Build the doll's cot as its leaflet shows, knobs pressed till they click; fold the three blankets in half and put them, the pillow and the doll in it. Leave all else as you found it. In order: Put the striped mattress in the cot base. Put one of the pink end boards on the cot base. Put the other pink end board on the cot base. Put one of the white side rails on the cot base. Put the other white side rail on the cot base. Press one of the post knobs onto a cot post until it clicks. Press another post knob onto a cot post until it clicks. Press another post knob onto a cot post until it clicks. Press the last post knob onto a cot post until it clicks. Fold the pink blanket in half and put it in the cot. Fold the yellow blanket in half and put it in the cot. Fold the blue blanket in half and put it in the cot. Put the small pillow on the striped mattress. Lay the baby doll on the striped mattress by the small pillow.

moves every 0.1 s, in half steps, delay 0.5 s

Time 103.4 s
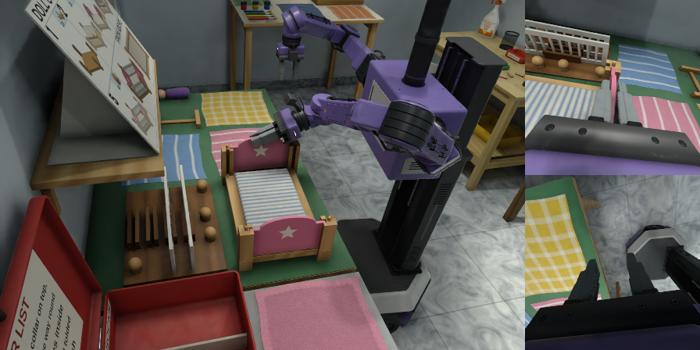C540 R534675602500600500598500520043e595651651 L501666480411541482480500598011e579610418

L500504500
hold
L502504499
L500506500500500500500
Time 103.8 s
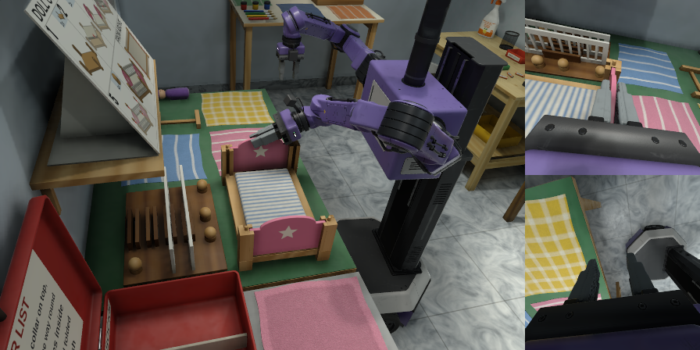C540 R534675602500600500598500520043e595651651 L501667480411541482480500598011e578610419

hold
L500500500
hold
hold
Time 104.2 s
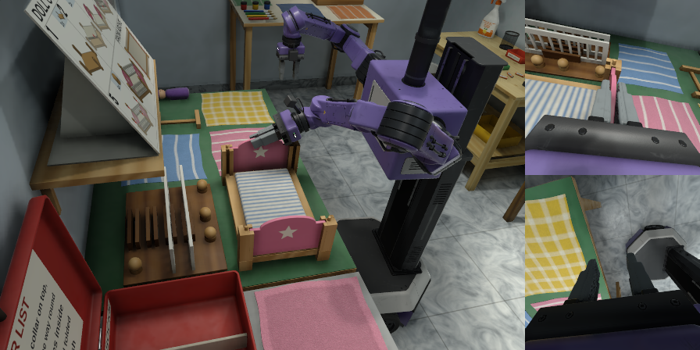C540 R534675602500600500598500520043e595651651 L501667480410541482480500598011e578610419

hold
hold
hold
L500500500500500500515
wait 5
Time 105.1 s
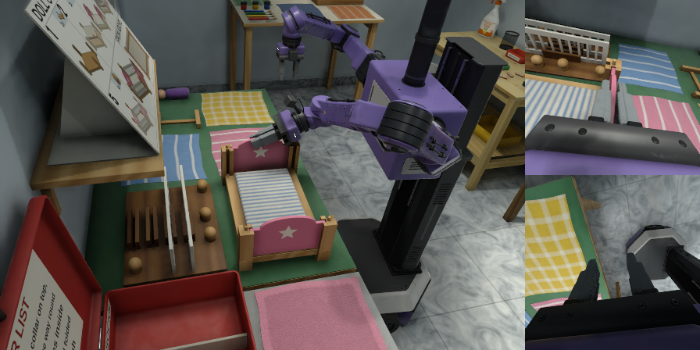C540 R534675602500600500598500520043e595651651 L501667480410541482480500598014e578610419

hold
hold
L500494500
L500486500
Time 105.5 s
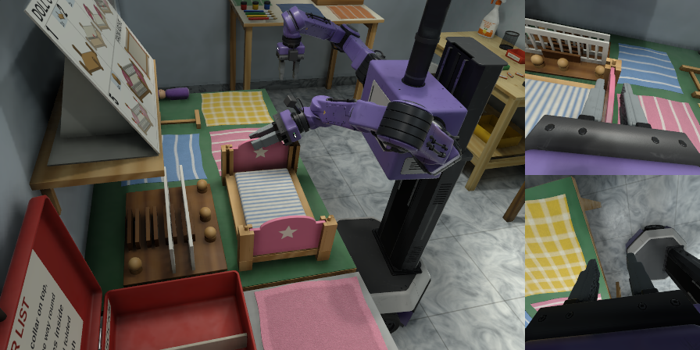C540 R534675602500600500598500520043e595651651 L501667480410541482480500598026e578610419

L500474500
L502466499
L500460496500498500500
L500456494500494500500
L498458486502488499500
L498464479501484497500
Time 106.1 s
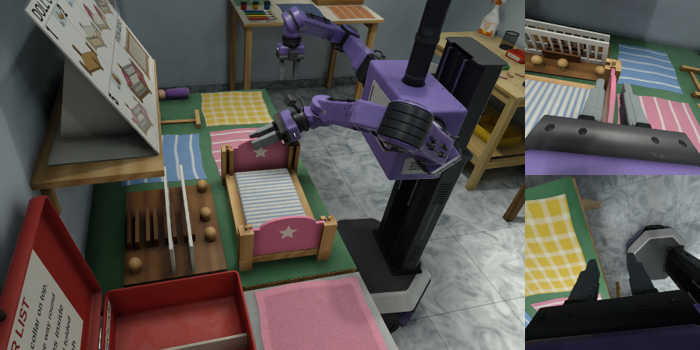C540 R534675602500600500598500520043e595651651 L501666481410541482480500598026e579609419

L498474468501476497500
L499484461503470497500
L498494453503462497500
L498498449503458497500
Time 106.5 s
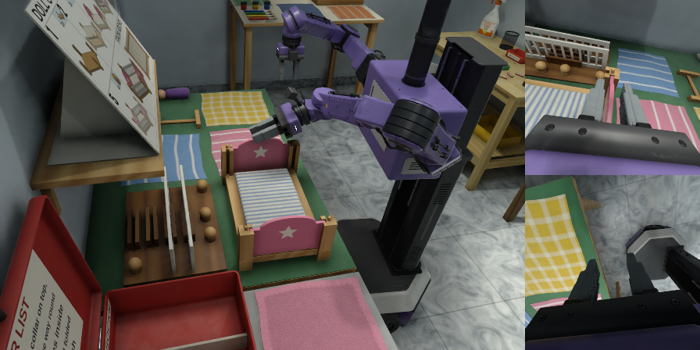C540 R534675602500600500598500520043e595651651 L501658480411541480478499597026e581607418

L497502447503456497500
L497502447502456495500
L499504446502456495500
L499504446502456495500
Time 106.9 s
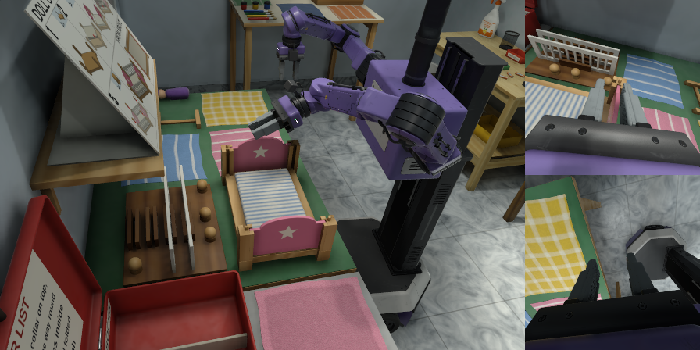C540 R534675602500600500598500520043e595651651 L501655474416543467463499593026e582605420

L499504446503456497500
L500502448503456497500
L500502450503456497500
L501504452505456496500
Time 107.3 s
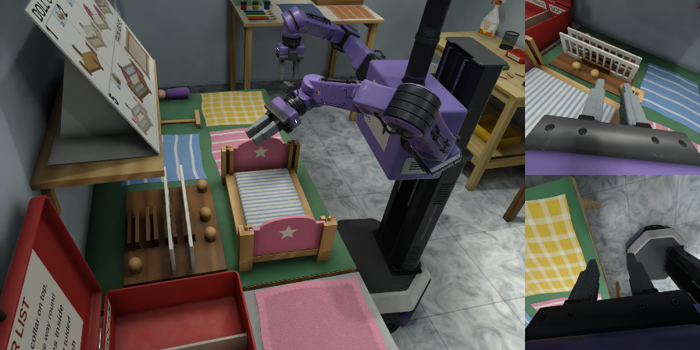C540 R534675602500600500598500520043e595651651 L500655466426545450443498582026e580603425

L501504452505454496500
L502506454505456496500
L504506457504456498500
L504508459504456498500
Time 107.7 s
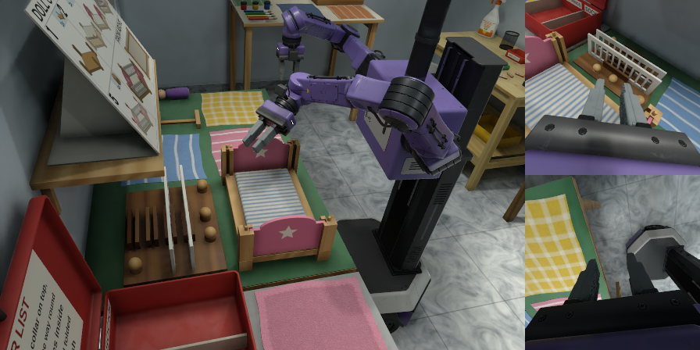C540 R534675602500600500598500520043e595651651 L500656457442548434424499565026e578602430

L505508461504456498500
L504508464506456498500
L504508464506456500500
L505508465506456500500
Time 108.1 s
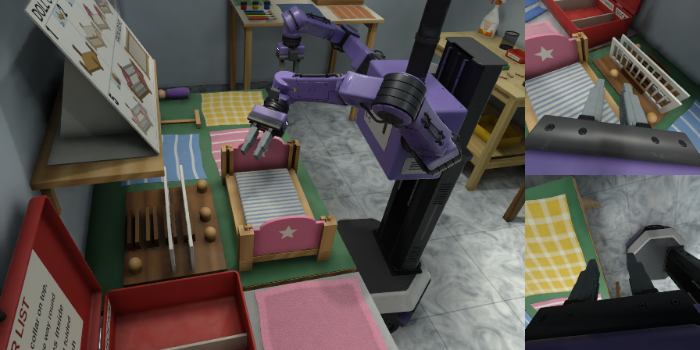C540 R534675602500600500598500520043e595651651 L500657448465551422409499541026e575602434

L505510465504456500500
L506508467504456500500
L505508470504460500500
L504506474504466498500
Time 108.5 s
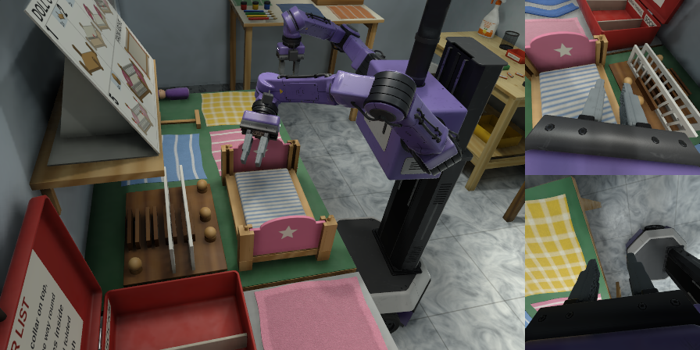C540 R534675602500600500598500520043e595651651 L501658442486554417401499516026e572604438

L502506480502474499500
L501504487502482499500
L501502491
hold
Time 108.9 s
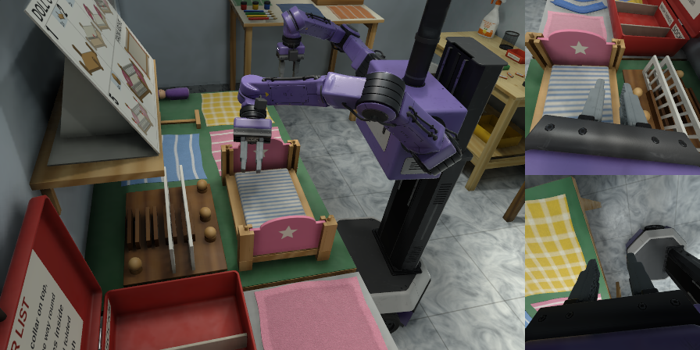C540 R534675602500600500598500520043e595651651 L501659437505556417400499493026e568607442

L501500497500498500500
hold
hold
hold
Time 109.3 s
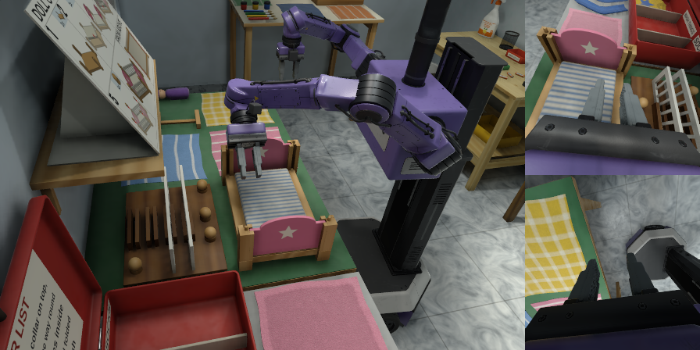C540 R534675602500600500598500520043e595651651 L502660433518557420402500479026e566609443

R500494500 L500494500
R500482500e500482500 L500482500e501480502
R500464500e500464500 L500464500e501462502
R502450499e500448500 L500450500e500448500
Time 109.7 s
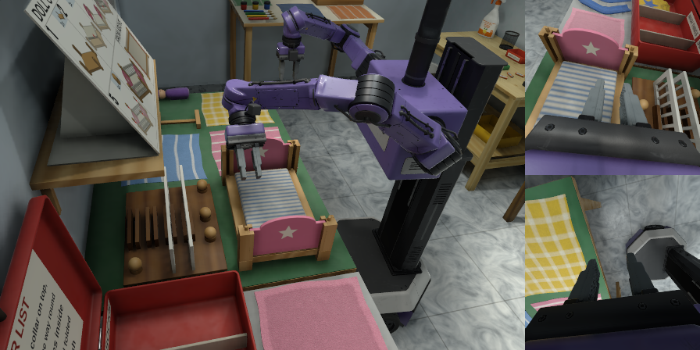C540 R534675602500600500598500520043e595651651 L502660433519557420403500477026e566609444

R502448499e502446499 L503450501e499448498
R502458499e502458499 L500460500e499458498
L500478500
hold
hold
